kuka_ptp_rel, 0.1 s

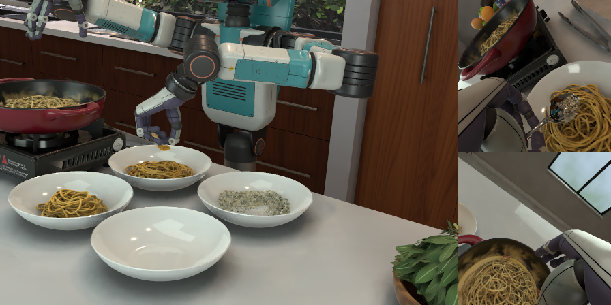R joints 113 37 -72 98 73 -103 65, 559 -130 306, 0 0 -100, 99 -17 0, 93, tips 15 -10 122, 21 103 119, 4 105 123, -13 105 119, -28 101 98. L joints 100 52 -89 99 110 -63 -32, 531 137 100, 1 4 -100, -24 97 4, 0, tips 18 -32 105, 20 -49 107, 6 -31 89, -8 -32 100, -18 -32 71. Torso joints 355. Camera 1413 921 490, -78 -53 -32, -58 81 5

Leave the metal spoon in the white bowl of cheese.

L: PTP_REL {A1 -0.22, A2 2.64, A3 0.15, A4 4.93, A5 -5.39, A6 4.29, A7 1.71}
